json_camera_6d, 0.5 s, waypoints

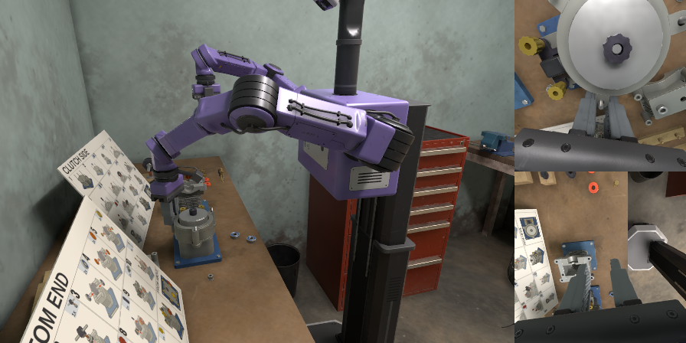R -180 -193 1169, 1 94 34, 94 -13 31, 30. L -244 134 910, 1 94 34, -27 33 -90, 17. Base. Camera 534, -1 -94 -34
{"right": {"position": [-0.180, -0.193, 1.169], "rotation": [-0.339, -0.317, 0.886, 0.941, -0.126, 0.315], "gripper": 0.030}, "left": {"position": [-0.244, 0.134, 0.910], "rotation": [0.963, 0.082, -0.258, -0.270, 0.335, -0.903], "gripper": 0.017}, "base": [0.000, 0.000, 0.000]}

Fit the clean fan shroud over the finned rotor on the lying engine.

{"right": {"position": [-0.180, -0.193, 1.169], "rotation": [-0.339, -0.317, 0.886, 0.941, -0.126, 0.315], "gripper": 0.030}, "left": {"position": [-0.244, 0.134, 0.910], "rotation": [0.963, 0.081, -0.258, -0.270, 0.335, -0.903], "gripper": 0.032}, "base": [0.000, 0.000, 0.000]}
